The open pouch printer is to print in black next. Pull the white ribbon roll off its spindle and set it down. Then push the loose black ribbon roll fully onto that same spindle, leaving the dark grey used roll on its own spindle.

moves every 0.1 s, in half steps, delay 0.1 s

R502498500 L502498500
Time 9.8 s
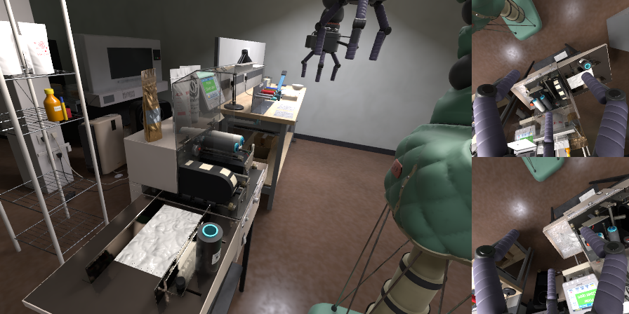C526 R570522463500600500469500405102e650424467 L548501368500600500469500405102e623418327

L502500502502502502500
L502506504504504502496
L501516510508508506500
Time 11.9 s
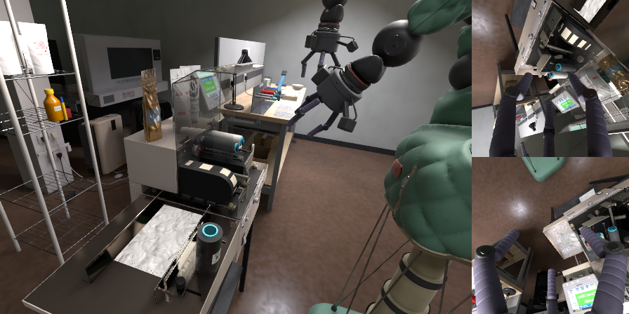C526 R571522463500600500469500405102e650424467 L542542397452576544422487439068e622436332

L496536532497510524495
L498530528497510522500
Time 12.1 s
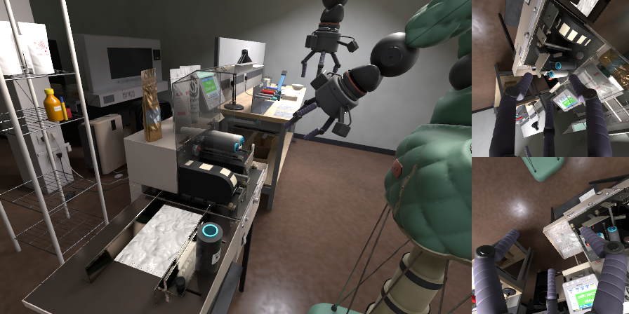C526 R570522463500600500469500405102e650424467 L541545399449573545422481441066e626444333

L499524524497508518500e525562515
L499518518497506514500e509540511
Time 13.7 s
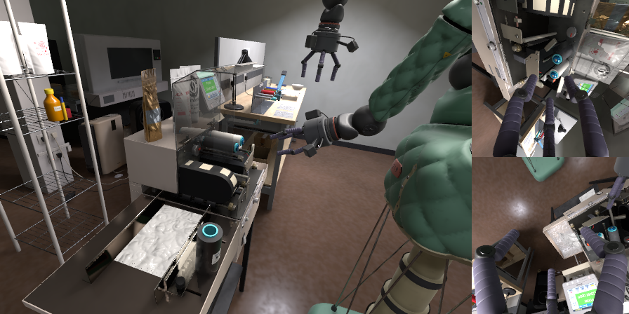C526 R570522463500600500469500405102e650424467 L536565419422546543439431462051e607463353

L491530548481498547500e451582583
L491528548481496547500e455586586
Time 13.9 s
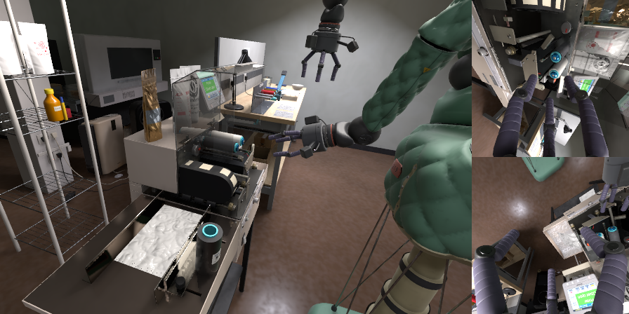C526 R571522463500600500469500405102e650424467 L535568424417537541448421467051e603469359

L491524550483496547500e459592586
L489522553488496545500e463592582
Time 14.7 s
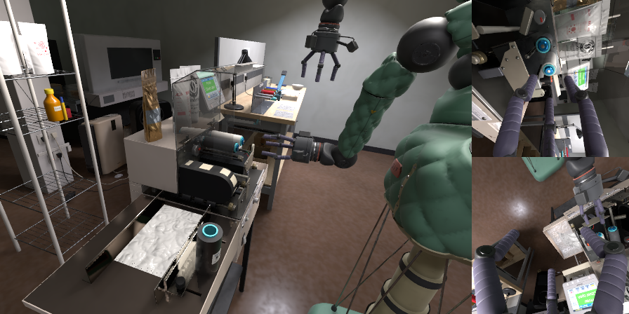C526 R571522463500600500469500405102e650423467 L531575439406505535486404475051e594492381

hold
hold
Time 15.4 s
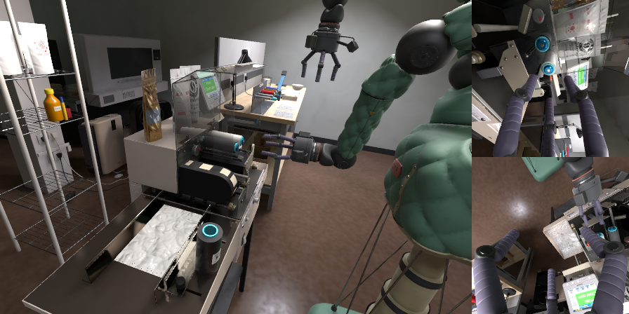C526 R571522463500600500469500405102e650424467 L531575439406504535487404476051e594493381

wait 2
L498498500
L494500504
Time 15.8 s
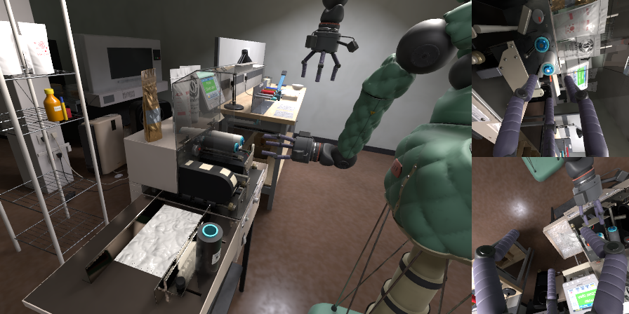C526 R571522463500600500469500405102e650424467 L531574439406504535486404476051e594492381

L483504509
L473506515
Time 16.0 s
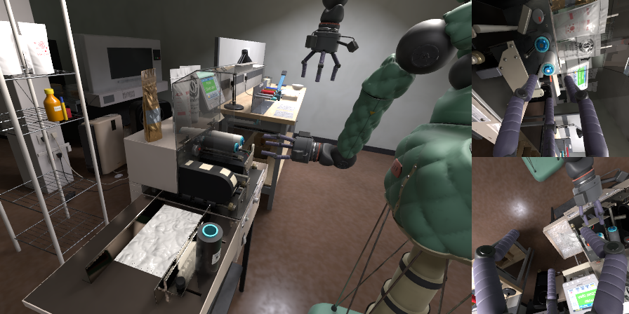C526 R571522463500600500469500405102e650424467 L531575439406504535486404476051e594493381

L459508520
L449510523
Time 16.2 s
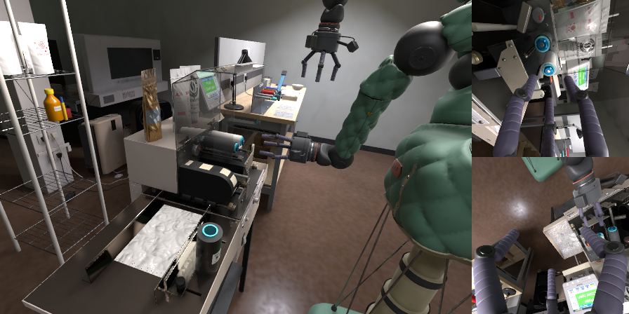C526 R571522463500600500469500405102e650424467 L528575441406504535487404476051e593495382

L439506525
L433502524
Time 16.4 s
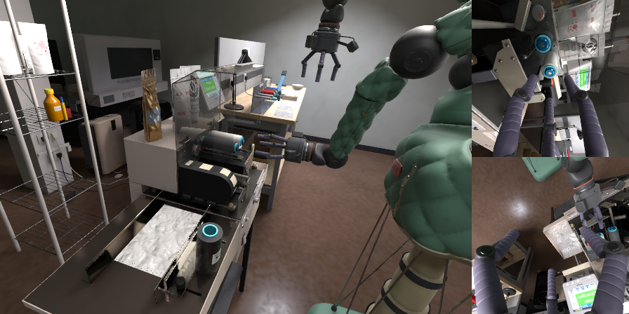C526 R571522463500600500469500405102e650424467 L525576442406504535487404476051e592496382

L433498522
L439498519
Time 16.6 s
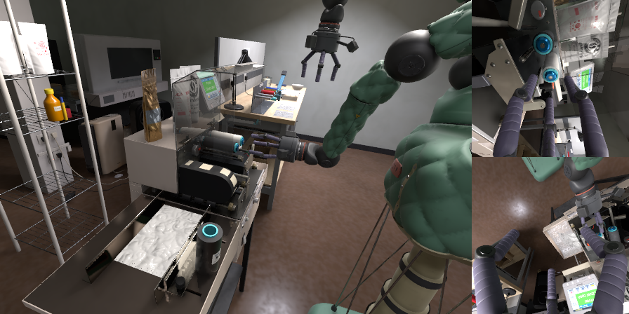C526 R571522463500600500469500405102e650423467 L518577445406504535487404476051e589498383

L451498513
L463496510
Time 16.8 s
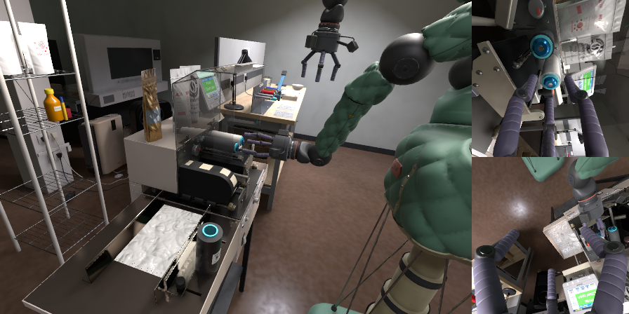C526 R571522463500600500469500405102e650423467 L513577447406504535487404475051e588500384

L478496505
L486496503
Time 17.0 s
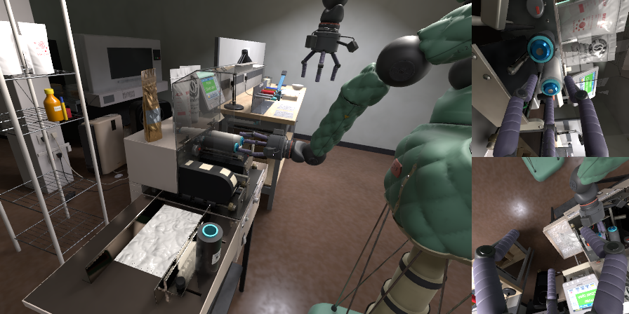C526 R571522463500600500469500405102e650423467 L510577448406504535487404476051e587500384

hold
hold
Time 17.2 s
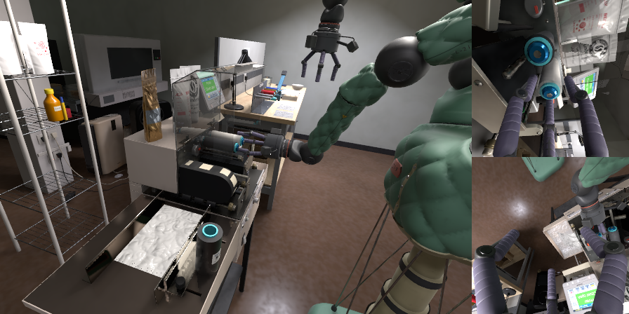C526 R571522463500600500469500405102e650423467 L509577448406504535487404476051e587501384

hold
L500494498500500500460
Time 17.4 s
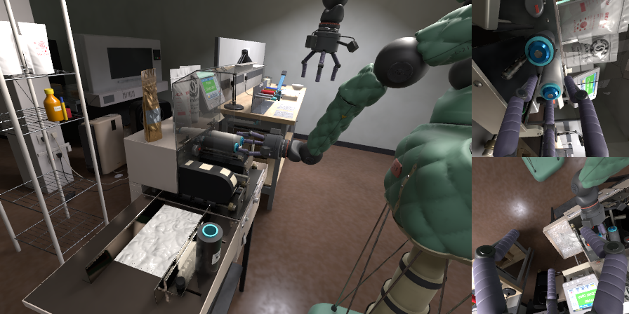C526 R571522463500600500469500405102e650423467 L509577448406504535486404476051e587501384

L500494498500500500460
L500496498500500500460
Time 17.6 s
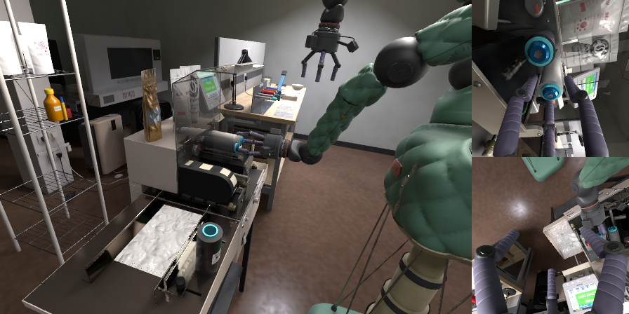C526 R571522463500600500469500405102e650423467 L509577448406504535486404476049e587501384

L502496498500500500460
L502496498500500500490
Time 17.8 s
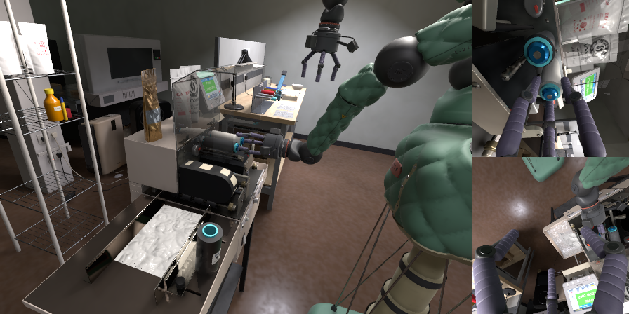C526 R571522463500600500469500405102e650423467 L509577448406504535487404476039e587501384

L502496498500500500490
L502496498500500500490
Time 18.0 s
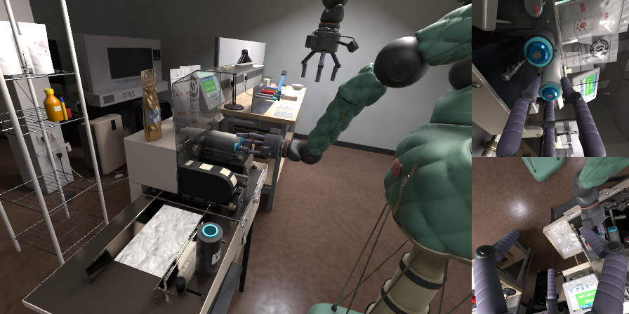C526 R571522463500600500469500405102e650423467 L509577448406504535486404476039e587501384

hold
hold
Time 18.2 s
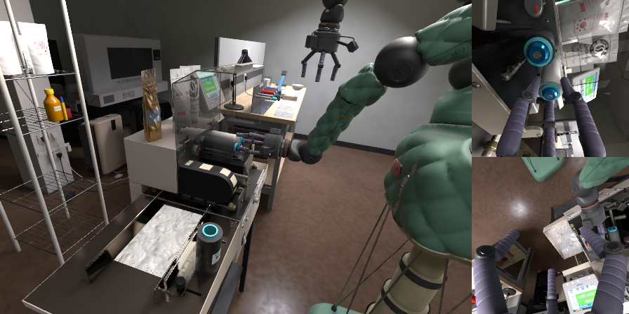C526 R571522463500600500469500405102e650423467 L509577448406504535486404476039e587501384

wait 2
L504496496
L508496496
L516496493
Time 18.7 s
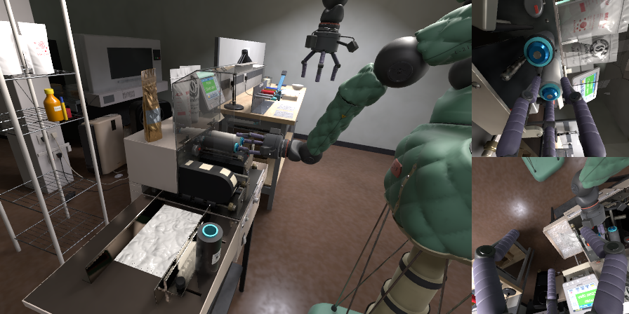C526 R571522463500600500469500405102e650423467 L509577448406504535486404476039e587501384

L529496490
L547496483
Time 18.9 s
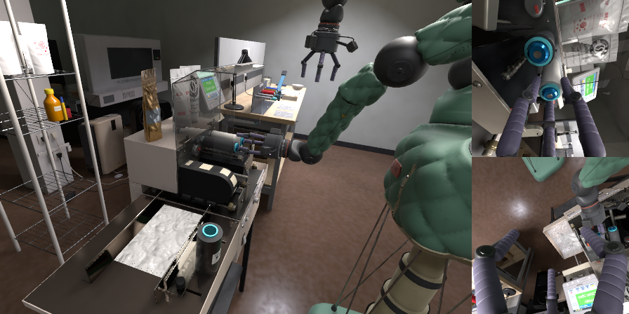C526 R570522463500600500469500405102e650423467 L510577448406505535486404476039e587500384

L559496479
L576496474502498504500
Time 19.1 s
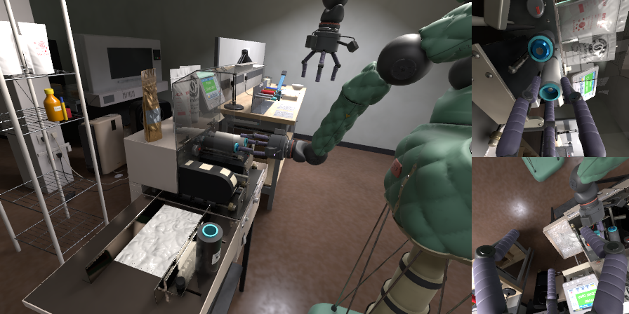C526 R571522463500600500469500405102e650423467 L514577446406505535486404476039e588498384

L590498471502494504500
L600496467504494506500
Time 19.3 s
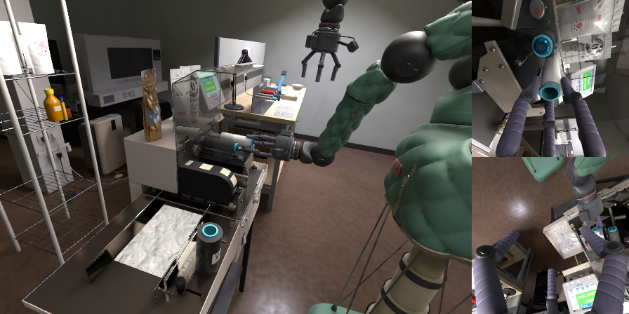C526 R571522463500600500469500405102e650423467 L521577444406504534487404476039e591497384

L602494465504492508500
L596496467
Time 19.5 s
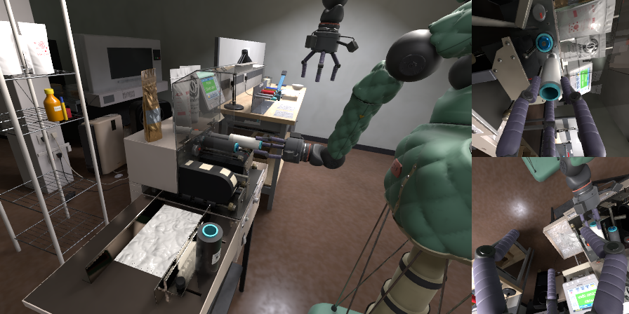C526 R571522463500600500469500405102e650423467 L529577442405502533489404475039e593497384

L584496469
L563496475
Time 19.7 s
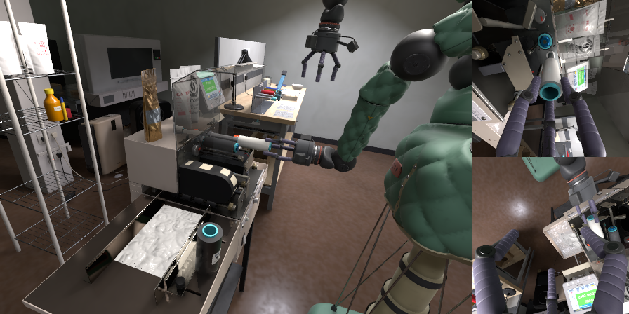C526 R571522463500600500469500405102e650423467 L535577440405501531490404474038e595497384

L545496482
hold
